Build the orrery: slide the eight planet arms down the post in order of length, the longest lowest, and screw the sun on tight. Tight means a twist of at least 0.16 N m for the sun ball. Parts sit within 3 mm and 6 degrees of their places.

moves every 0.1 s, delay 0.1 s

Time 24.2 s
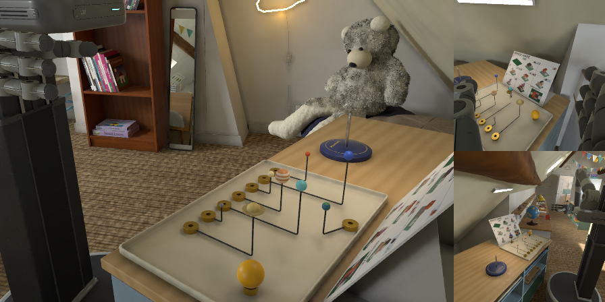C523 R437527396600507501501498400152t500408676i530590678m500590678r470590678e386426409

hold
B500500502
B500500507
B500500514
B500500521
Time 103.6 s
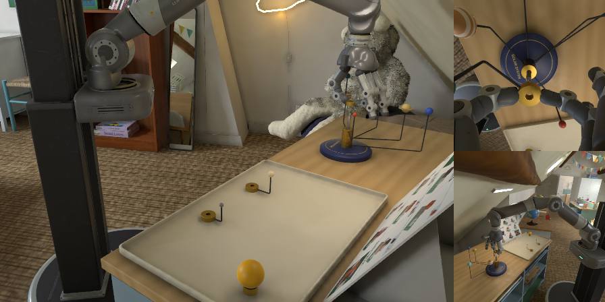C523 R591586538500600501559500419027t500474657i530594676m500524659r470597676e495491541

hold
R500500499500500499500
hold
R499499500
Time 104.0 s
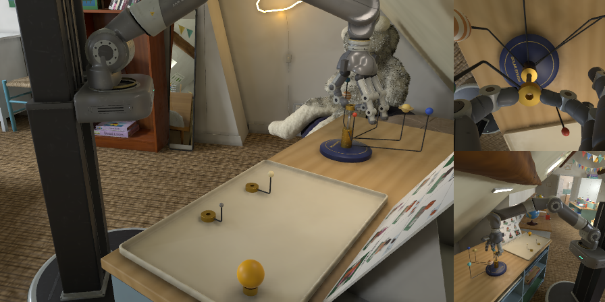C523 R591589538501600501558500419027t500474657i530594676m500524659r470597676e496492541

hold
R500503500
R499508499
R499510499
R499509500
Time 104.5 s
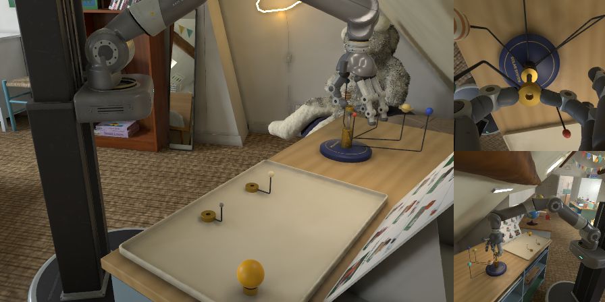C523 R591590538501600501559500419027t500474657i530594676m500524659r470597676e496492541

R499510500
R500511500
R500516500
R500523500
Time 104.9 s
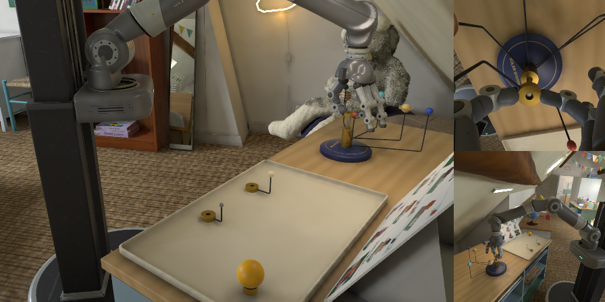C523 R591595538501600501559501419027t500474657i530594676m500524659r470597676e497494540

R500523499
R500517499
R499508499
hold
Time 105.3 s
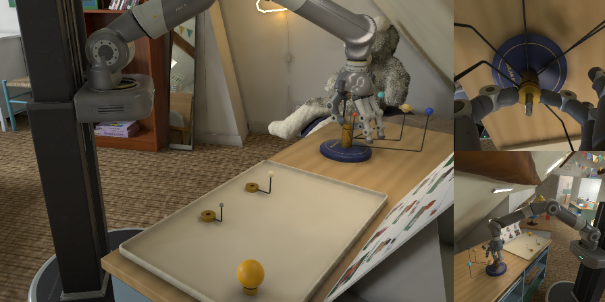C523 R591604538501600501559501419027t500474657i530595676m500524659r470597676e499497541

hold
Rt500510495m500484493r500499500
R500500498t500504498m500493497
R500499498t500499500m500500501r500501500
R499497499t500498500m500502500r500501500
R499488499t500497500m500503500
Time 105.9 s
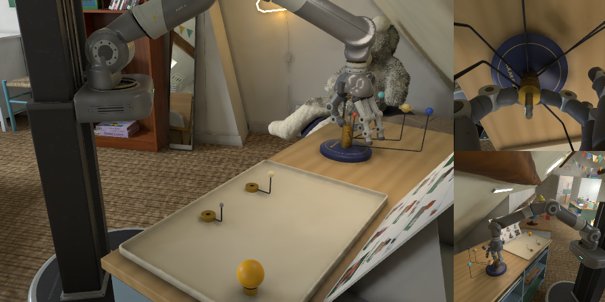C523 R591604538501600501559500419029t500473657i530594676m500525659r470596676e499498540

R498477498500501500500t500497500m500504499
R492465496499502498500t500495500i500513494m500505500r500511494
R485460492499503495500i500517491r500519488
R475464486499505492500t500497501i500520487r500520487
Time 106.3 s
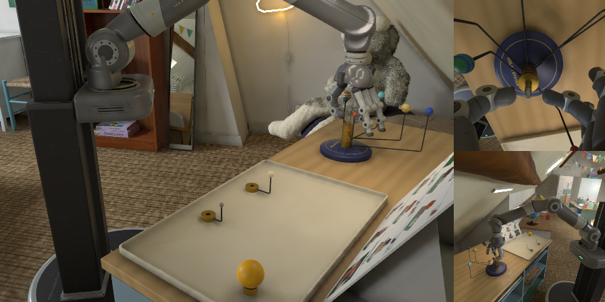C523 R589595537502600500557499418037t500469657i530598675m500529659r470599675e495491541

R468474480498507490500i500517488r500514490
R464482477498507488500i500513490r500510492e453455493
R462488477498508487500r500506494
R459493475499508488500i500503497m500501501r500504496
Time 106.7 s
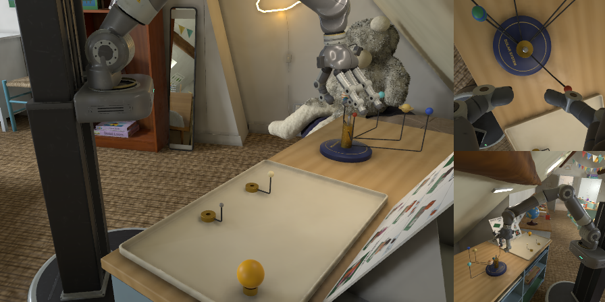C523 R577582529518598497548489413041t500466658i530622660m500531659r470620661e476470539

R458496474499508488500i500504497r500503498
R457498473499509489500
R457501473500509491500i500502498
R457504473501509493500i500501499
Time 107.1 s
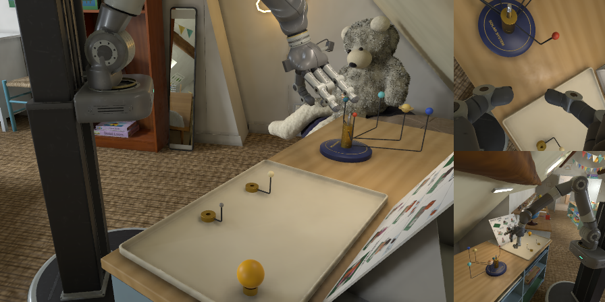C523 R556580515538592492531479407042t500466658i530624657m500532660r470625657e451455536

R458507472501509495500
R459509473500508497500
R459511473501508499500
R460513473501509501500
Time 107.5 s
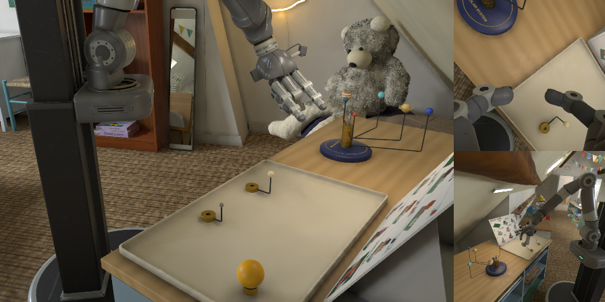C523 R540582505543589488519478404042t500466658i530625657m500532660r470625657e442452534

R460514473501509502500
R461516474501509502500
R461517473501509503500
R463518474501508504500
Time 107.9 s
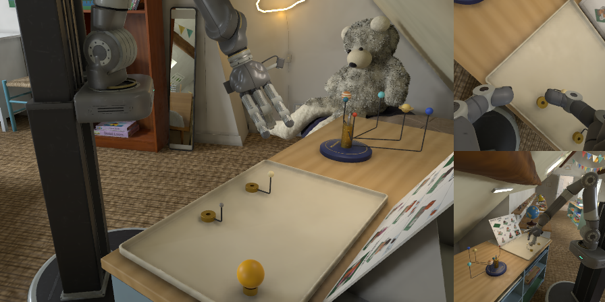C523 R522589493540590484506480402042t500466658i530625657m500532660r470625657e437451531

R465518476500508504500
R470515480500507504500
R478511485500505503500
R488506491
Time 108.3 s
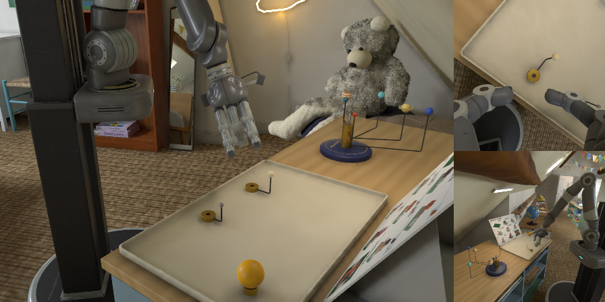C523 R506596481533592480494481402042t500466658i530625657m500532660r470625657e437451526

R495503497500501501500
hold
hold
R501502499
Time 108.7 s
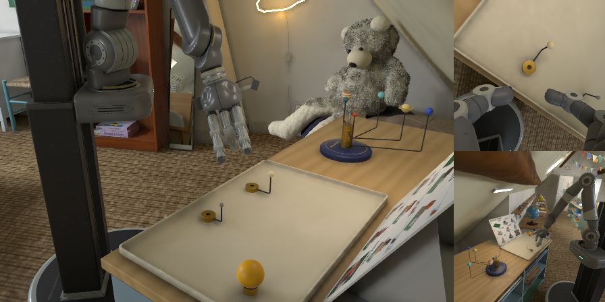C523 R503598480532593480493481402042t500466658i530625657m500532660r470625657e437451526

R505509497503500504500
R509517494506500509500
R514524491507500513500
R515528491508500514500
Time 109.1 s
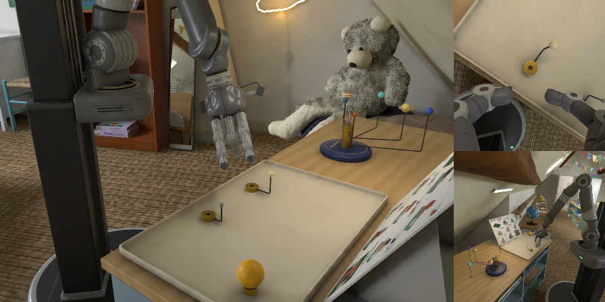C523 R505602479525595484494485401042t500466658i530625657m500532660r470625657e444454523

R515530491508500514500
R513530490507500513500
R509528494505500508500
R505524498503500504500
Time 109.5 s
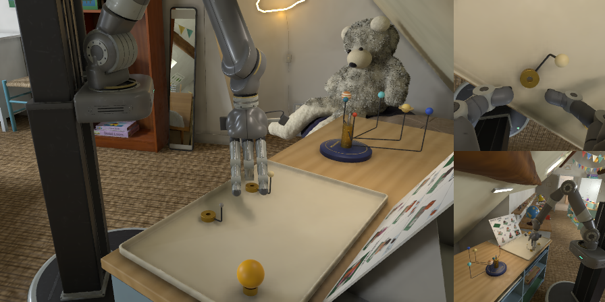C523 R512617474502600496496497400042t500466658i530625657m500532660r470625657e469468515

R502518499
R501512499500500500500
R500506500
hold
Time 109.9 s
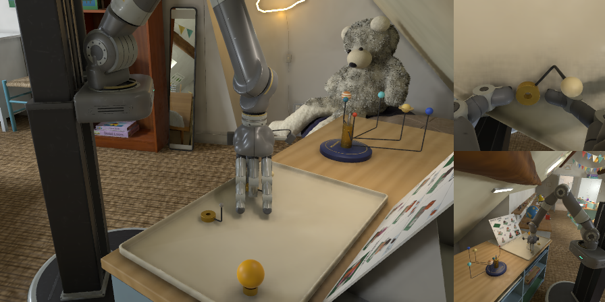C523 R513623474500600499496499400042t500466658i530625657m500532660r470625657e473472512

hold
Rt500505500m500496500
Rt500513500m500488500
hold
Rt500500499m500498499
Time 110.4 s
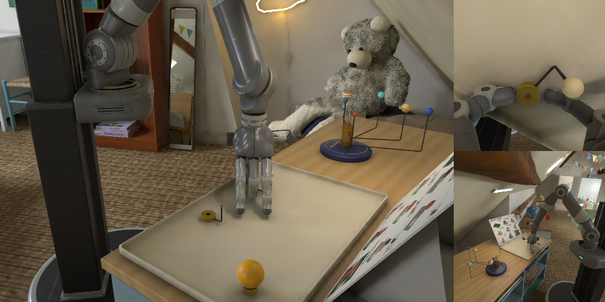C523 R513624474500600499496499400034t500470657i530625657m500528660r470625657e473472512

Rt500502498i500494505m500492495r500496503
Rt500507495i500493506m500484491r500493506
R499500500t500509496i500492506m500483491r500493506
R500494500t500512496i500492506m500481492r500492506e495496500
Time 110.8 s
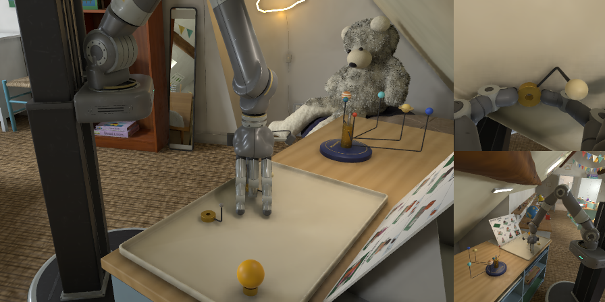C523 R513624474500600499496499400028t500473656i530620660m500524658r470621660e473472512

R502487502i500492506r500492506
R508478507500498500500i500492505r500492506
R516471514500495500500i500492505m500481491r500492505
R525467520500493500500i500492505r500492505
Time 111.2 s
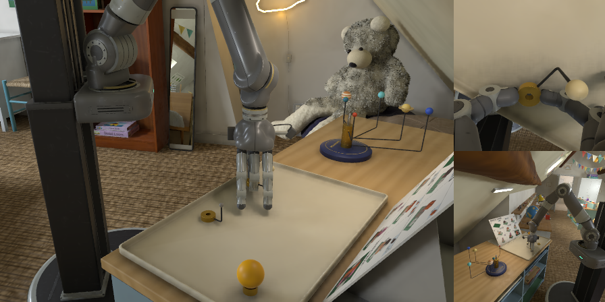C523 R514618475500600498497498400027t500474657i530611667m500524659r470612667e470469514

R529466523500492501500i500492505r500493504
R531466524501491501500i500492505r500492504
R531467525501491500500i500492504
R532468525501491500500r500494503
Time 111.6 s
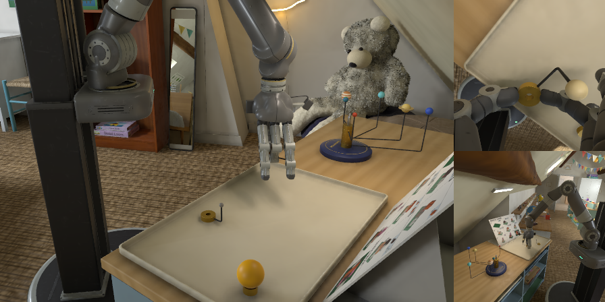C523 R526603485500600498510498400027t500474657i530602673m500524659r470603673e466464523

R532469526500491501500r500495502
R533472527500491500500i500497501
R535474528501490500500
R536477529501490500500
